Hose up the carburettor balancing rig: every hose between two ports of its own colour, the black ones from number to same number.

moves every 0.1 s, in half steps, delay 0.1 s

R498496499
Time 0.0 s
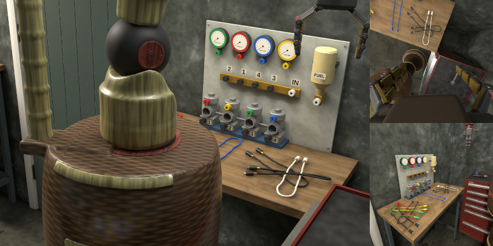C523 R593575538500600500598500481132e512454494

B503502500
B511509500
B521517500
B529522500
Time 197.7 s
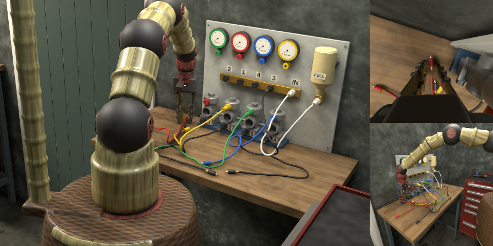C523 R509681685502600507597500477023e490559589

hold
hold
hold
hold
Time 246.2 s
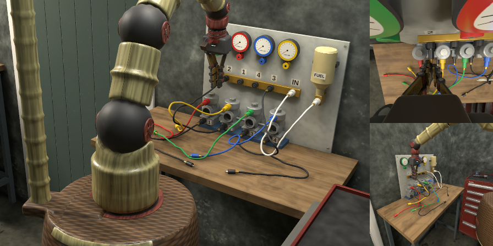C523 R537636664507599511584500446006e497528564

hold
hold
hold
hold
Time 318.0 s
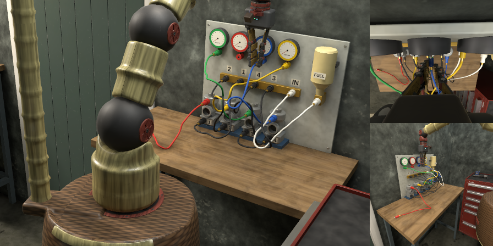C523 R568610648503600505585501448013e510524556

R498498499
hold
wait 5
R495494497
hold
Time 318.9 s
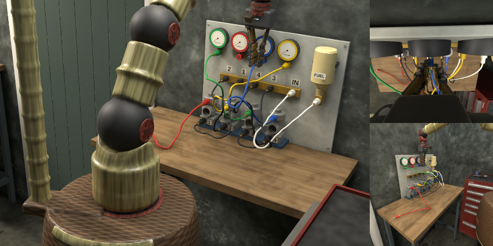C523 R568610648503600506585501448013e510524556

hold
hold
R501496504500502500500
R503496510500504500500
R506496515
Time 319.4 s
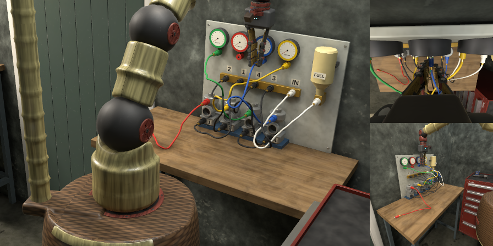C523 R568610648503600506585501447013e510524556

R506498515
R508494516503500497500
R508494516505500497500
R511492520507500496500
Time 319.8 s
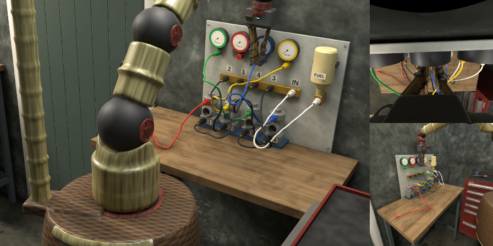C523 R569610651503600505584501446013e511527559

R515492525507500496500
R518492528
R518492530509500494500
R518492530
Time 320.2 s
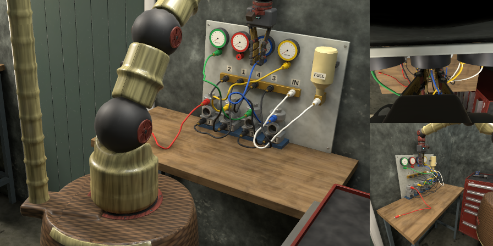C523 R570610652502600505584501446013e513530562

hold
hold
R507492513508498498500
R503494503504498499500
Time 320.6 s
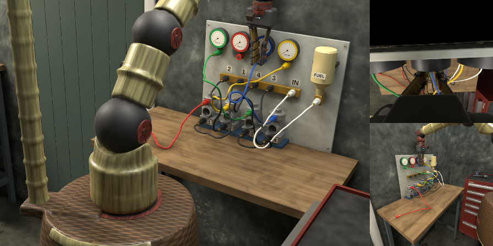C523 R570610653503600505584500446013e513530563

R497496497500500500500
R494496493500500500500
R494496491
hold
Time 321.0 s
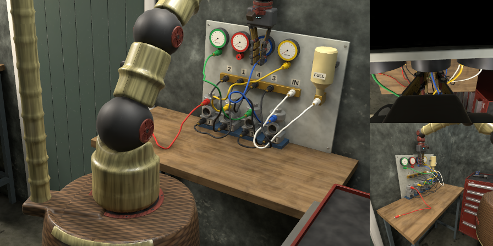C523 R570610653503600505584500446013e513529561

hold
R494496493498500501513
hold
hold
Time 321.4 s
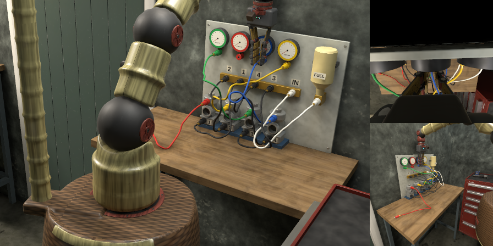C523 R570610653503600505584500446013e512528560

hold
hold
hold
hold
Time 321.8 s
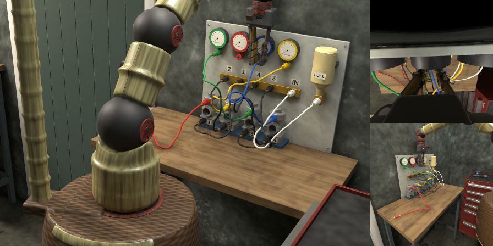C523 R570610652502600504584500446025e512527560

hold
R497494497
R487472489
R470450481500498500500
